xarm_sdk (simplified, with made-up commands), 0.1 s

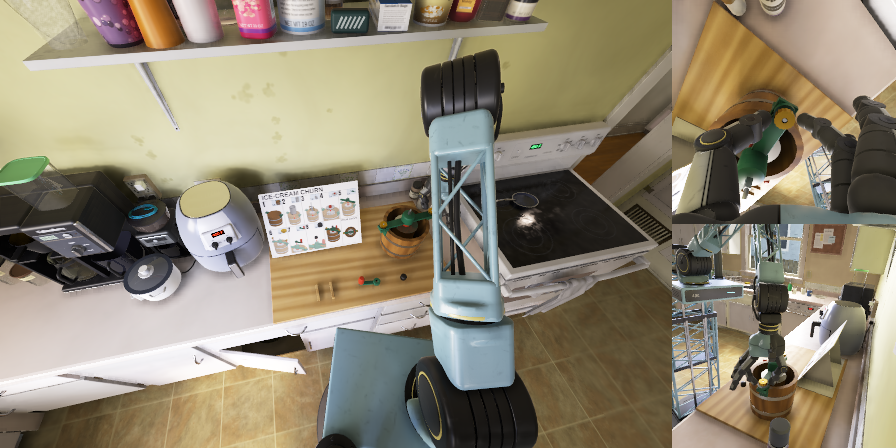R 750 -100 218, -2 -3 -100, -59 -80 3, 35, tips 0 -29 176, 30 98 175, 0 28 178, -30 98 175. Camera 14 213 1027, 60 8 -80, 13 -99 0
arm.set_servo_cartesian([749.8, -100.0, 217.7, 178.2, 0.0, -36.4])
arm.set_gripper_position(193)
arm.move_thumb(0.0, -29.4, 176.1)
arm.move_index(30.3, 98.0, 175.1)
arm.move_middle(0.0, 28.4, 178.2)
arm.move_ring(-30.3, 98.3, 175.0)

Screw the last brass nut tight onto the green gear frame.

arm.set_servo_cartesian([749.5, -100.0, 218.3, 177.9, -0.2, -10.8])
arm.set_gripper_position(192)
arm.move_thumb(0.0, -29.7, 176.0)
arm.move_index(30.3, 116.1, 163.8)
arm.move_middle(0.0, 27.6, 178.1)
arm.move_ring(-30.3, 118.9, 161.7)
